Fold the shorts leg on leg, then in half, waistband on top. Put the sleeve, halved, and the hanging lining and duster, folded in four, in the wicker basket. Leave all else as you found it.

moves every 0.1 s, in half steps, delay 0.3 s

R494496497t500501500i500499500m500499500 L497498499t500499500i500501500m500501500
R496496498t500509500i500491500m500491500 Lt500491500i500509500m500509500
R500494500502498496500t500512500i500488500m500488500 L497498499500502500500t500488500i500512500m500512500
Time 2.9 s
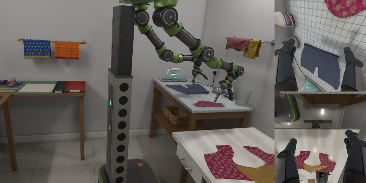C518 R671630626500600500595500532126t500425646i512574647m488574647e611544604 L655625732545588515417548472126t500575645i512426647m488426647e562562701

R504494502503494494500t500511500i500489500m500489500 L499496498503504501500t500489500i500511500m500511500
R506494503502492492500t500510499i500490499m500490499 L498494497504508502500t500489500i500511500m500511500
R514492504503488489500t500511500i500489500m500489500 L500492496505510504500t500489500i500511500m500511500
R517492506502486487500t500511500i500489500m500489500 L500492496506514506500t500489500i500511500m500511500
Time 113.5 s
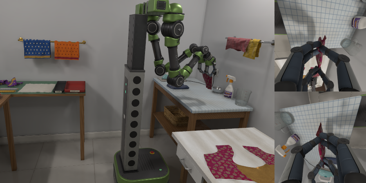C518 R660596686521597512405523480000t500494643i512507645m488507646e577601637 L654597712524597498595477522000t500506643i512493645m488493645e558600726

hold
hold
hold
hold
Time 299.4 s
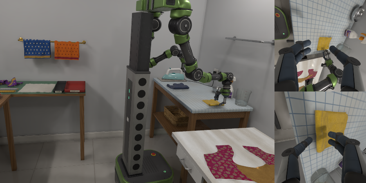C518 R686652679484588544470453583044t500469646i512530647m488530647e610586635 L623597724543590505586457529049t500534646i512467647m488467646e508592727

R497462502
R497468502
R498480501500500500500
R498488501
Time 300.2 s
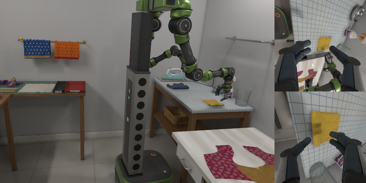C518 R686642679484588544470453583049t500466646i512533647m488533647e610586635 L623597724543590505586457529049t500534646i512467647m488467646e508592727

R497498499499498498500 L502502499
R497498499499494498500 L505504497499500503500
R497496499500490496500 L508508498t500501500i500499500m500499500
R497496499500486496500 L514512497498500504500
R496496500499482494500t500499500i500501500m500501500 L519516496499500505500
R496494500498478492500 L524518493499502505500t500501500i500499500m500499500
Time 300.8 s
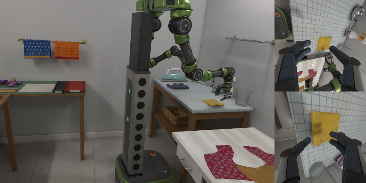C518 R685642679484589543468454583049t500466646i512533647m488533647e609586635 L624597724542590505586458529050t500534646i512467647m488467646e509593727

R494494501497474490500 L526524492498502508500t500502500i500498500m500498500
R494494501496470489500 L532528491498502508500
R494494501496466489500t500499500m500501500 L536532491498500508500
R495494503498464488500 L541534491496500509500
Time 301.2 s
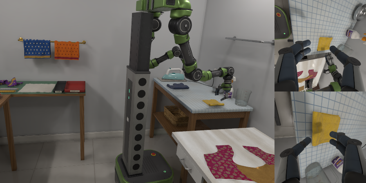C518 R685641679483589541458456579050t500466646i512533647m488533647e608587635 L628600723540592504587461529051t500535646i512466647m488466646e514594726

R495496503498464488500 L541536491496500509500t500501500i500499500m500499500
R496496505498466488500 L541536491497502511500
R496496505496466489500t500499500i500501500m500501500 L541538488497502511500t500501500i500499500m500499500
R496496505496466489500 L541538488497502511500i500499500m500499500
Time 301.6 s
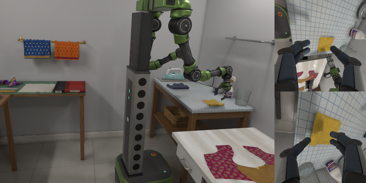C518 R684641679481591536441460570051t500465646i512533647m488534647e606587635 L634606722535594502589466530054t500536646i512465647m488465646e522596725

R496496505498464488500 L541540488496502509500
R496498505498466488500 L543540487496502509500
R496498505498466488500t500499500i500501500m500501500 L543540487496502509500t500501500i500499500m500499500
R496500505495466487500 L543540487497500511500
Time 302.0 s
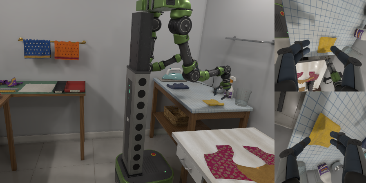C518 R684640680481593530425466557053t500465646i512534647m488534647e604588635 L641613720529596500592473529056t500537646i512464647m488464646e530596724

R496500505497464486500i500501500 L543542487497500511500
R497502506497462486500i500501500 L545542486497500511500
R498504508497460486500t500499500i500501500m500501500 L545544486497502511500
R498508508497460486500i500501500 L547546485495502512500
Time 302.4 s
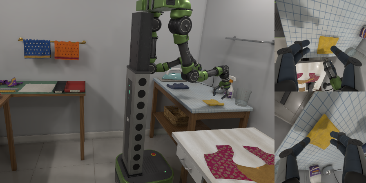C518 R684640681482595525414472543054t500464646i512534647m488535647e602589635 L647619718524597498593478529057t500537646i512464647m488464646e537597723

R497510511497458486500i500501500m500501500 L551548485495502512500
R497514511497458486500i500501500 L555550483495502512500
R497516511497458486500t500499500i500501500m500501500 L558552481496502514500
R499518510497460486500i500501500 L560554480495502515500
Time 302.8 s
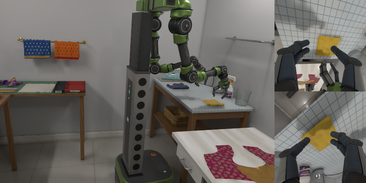C518 R684641682484597519405480523055t500463646i512535647m488535647e600590634 L655627716517598496595485529057t500538646i512464647m488464646e546596722

R499518510497464486500 L562554479495502515500
R499520510496468489500 L557554479495502512500
R499520510497472490500i500501500m500501500 L551554480495502512500
R498522508498476492500 L543552482496500509500
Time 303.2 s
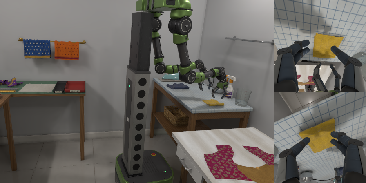C518 R684644684488598514401488500056t500463645i512536647m488536646e597591634 L665636713508599493596494528057t500538646i512464647m488464646e558594721

R495522507499482494500 L535548485498500508500
R496522505 L524544489
R496522505 L516540491
R498526504 L508538493
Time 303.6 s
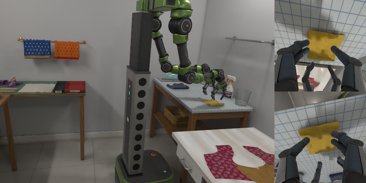C518 R684648685492599510402494481057t500462645i512537647m488537646e596592633 L675646710500599489596503527057t500538646i512464647m488464646e573589719

R498528504 L506534494
R497528502 L502532496
R497528502 L501528497
R498526501 L501522497
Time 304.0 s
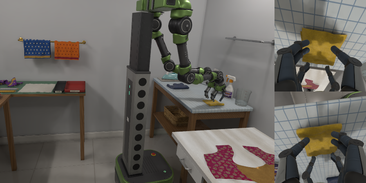C518 R684653686493599509403495478057t500462645i512537647m488537646e596592633 L678653708498599489596504527057t500538646i512464647m488464646e576587718

R498522501 L501518497
R498518501 L499514498
R498514501 L499510498
R498510501 L497506499
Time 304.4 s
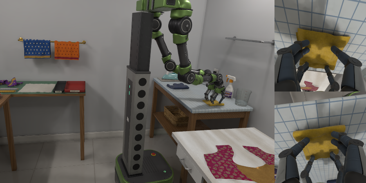C518 R684657686493599509403495478057t500462645i512537647m488537646e596591634 L679658708499599489596504527057t500538646i512464647m488464646e578587718

hold
L498502501
hold
Rt500499500
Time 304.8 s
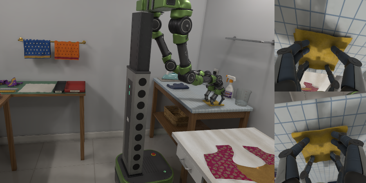C518 R684660687493599509402495478057t500462645i512537647m488537646e596591634 L679660707499599489596504527057t500538646i512464647m488464646e578586718

hold
Lt500501500
L497500499
R497502499
L497502499
R497504499t500503500i500498500m500498500 L497504499t500497500i500502500m500502500
Rt500508499i500494499m500494499 Lt500492499i500506499m500505499
Rt500514498i500490499m500490499 Lt500488498i500509499m500509499
R497504499t500514497i500489498m500490498 L496504500499500503500t500486498i500510499m500510499
Rt500513498i500490499m500490499 Lt500487498i500510499m500510499
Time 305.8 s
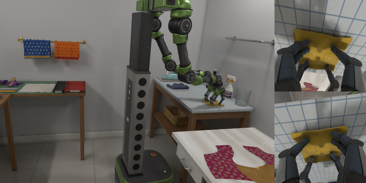C518 R683660686494599509402496478057t500462645i512537647m488537646e596591634 L679660707499599489596504527057t500537645i512464647m488464646e578586718

R497502499i500493499 Lt500492499
Rt500503500i500496500 Lt500496500i500506500m500505500
Rt500500501m500498501 L498502501t500499501
R498500501499498503500i500499501m500500501 Lt500501501i500502500
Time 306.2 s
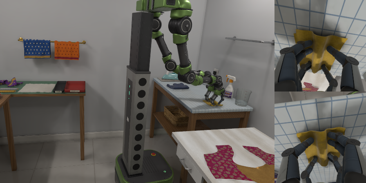C518 R683661686493599509402496478030t500478643i512525645m488525645e596591634 L679661707499599489596504527031t500522643i512474645m488475645e578586718

Rt500496502i500501501m500502501 L498502501499500503500t500504502i500499501m500498501
Rt500495502 Lt500505502m500497501
Rt500495502i500502501m500503501 Lt500506502i500498501m500497501
Rt500499501i500500501m500499500 Lt500502501i500500501m500500501
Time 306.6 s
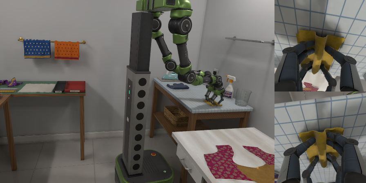C518 R683661686493599509403495478026t500479643i512523645m488522646e597591634 L679661707498599489596505527026t500520644i512477645m488478645e579586718

R500504500t500504499i500496499m500495499 Lt500498500i500503500m500504500
R500504500499500503500t500509498i500492498m500491498 L498504501499500503500t500493498i500506498m500507498
Rt500510497i500491498m500491498 Lt500490497i500510497m500510497
Rt500508498i500492498m500493498 Lt500490497m500509498
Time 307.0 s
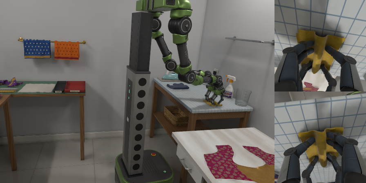C518 R683660686492599509403494478028t500478644i512524646m488524646e597591634 L679660707497599489596506527028t500521644i512476646m488476647e579586718

R497500499499500503500t500506499i500493499m500494499 L497502499499500503500i500507499
Rt500504499i500494499m500495499 Lt500495499i500505499m500505499
R497498499499500503500t500504500i500495500m500496500 L498498501499500503500t500496500i500505500
Rt500504500i500496500m500496500 Li500504500m500504500
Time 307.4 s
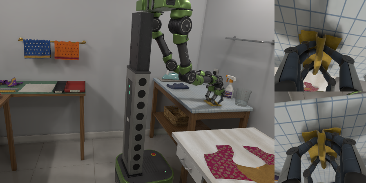C518 R684661687491599509403493478010t500488641i512516644m488514644e597591635 L679661707496599488596507527010t500512641i512484644m488486644e580585718

Ri500496500 Lt500497500i500504500
Rt500503499i500496499m500496499 Lt500497499i500504499m500504499
Rt500504499i500496499m500496499 Lt500496499i500504499m500504499
Ri500495499m500495499 Lt500496499i500504499m500505499
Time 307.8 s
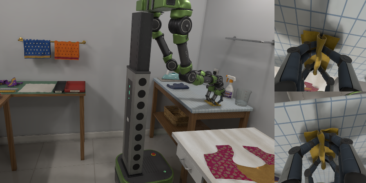C518 R683661686490599508403492478002t500492641i512511644m488510644e598591635 L679661707495599488596508527002t500508641i512488644m488489644e581585718

Rt500505499
L498500501501500502500t500496499
Rt500506498i500495498m500495498 Lt500495498i500504499m500505498
Ri500494498m500494498
Li500505499
hold
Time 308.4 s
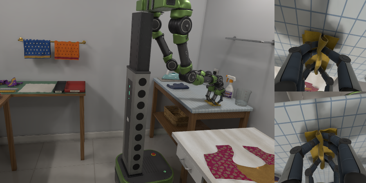C518 R683661686490599508403492478000t500493642i512509645m488509645e598591635 L679661707494599488596509528000t500507642i512490644m488491645e581585718

hold
Rt500506497 Lm500506498
R500498500 L498498501t500494498
R497494499 L498494501
R497486499 L496486500499500498500
R495476499 L496476500
R493466500501500497500 L493466500501500497500i500505499
R493456500 L491456500501500497500
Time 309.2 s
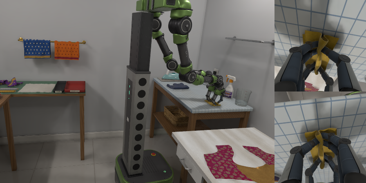C518 R683660686489599508403492478000t500493642i512509645m488509645e598591635 L679660707494599488596509528000t500507642i512491645m488491645e581585718

R493452500501498497500 L491450500500500496500i500505498
R493448500501498497500 L491448500500498496500t500494498i500505498m500507498
R493448500501498497500 L491448500
R493448500501500495500 L491450500501498497500t500493497i500505498
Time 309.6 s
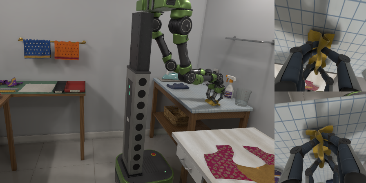C518 R683655686491599509403493478000t500493642i512509645m488509645e596591634 L678655707495599488596508528000t500507642i512491645m488491645e579586718

R492452498 L490452499501500497500i500506498m500507497
R492456498501500497500 L491456500502500496500
R493464500 L493462500
R496474500499498498500 L494474501
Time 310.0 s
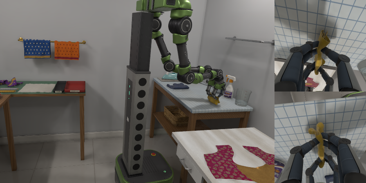C518 R682645687493599509403495477000t500493642i512508645m488509645e594592633 L677646707498599488596506528000t500506643i512492645m488491645e575588718

R496484500 L496484500
R497492499m500494498
hold
hold
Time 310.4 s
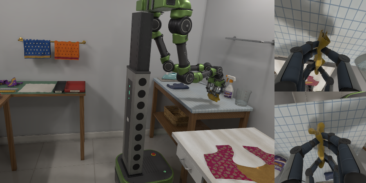C518 R681641686494599509403496476000t500493642i512508645m488509645e593592633 L676641707499599489596504528000t500506643i512492645m488491645e574588718

R497494499 L496494500
R493490500 L494490501
R488482500 L488482500499498498500
R483474498502500499500 L482474501
R477462499 L475462500
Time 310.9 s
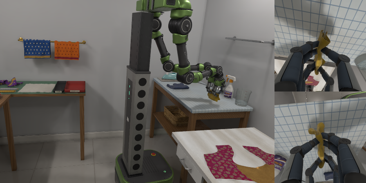C518 R681640686494599509403496476000t500493642i512508645m488509645e593592633 L676640707499599489596504528000t500506643i512492645m488491645e574588718

R469452499 L470452501
R463442500499498498500 L463442500502498499500
R461434499 L459434500
R456428500499498498500 L454428501501498497500
